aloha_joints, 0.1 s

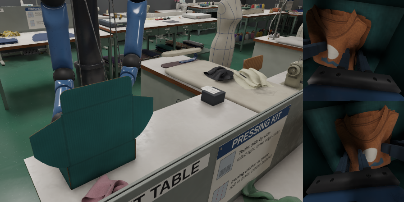R joints 22 -3 88 13 -91 -22, 389 -286 28, 0 24 -97, 0 97 24, 28. L joints -47 18 62 10 -70 44, 390 -170 29, 0 -23 -97, 1 97 -23, 26. Torso joints 807. Base. Camera 1166 -530 724, -70 55 -46, 61 79 3
[-0.821, 0.320, 1.075, 0.172, -1.229, 0.771, 0.27, 0.382, -0.052, 1.543, 0.226, -1.580, -0.386, 0.30, 0.807, 0.000, 0.000, 0.000]

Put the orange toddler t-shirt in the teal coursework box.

[-0.827, 0.324, 1.097, 0.140, -1.277, 0.789, 0.31, 0.368, -0.061, 1.582, 0.192, -1.592, -0.367, 0.30, 0.807, 0.000, 0.000, 0.000]
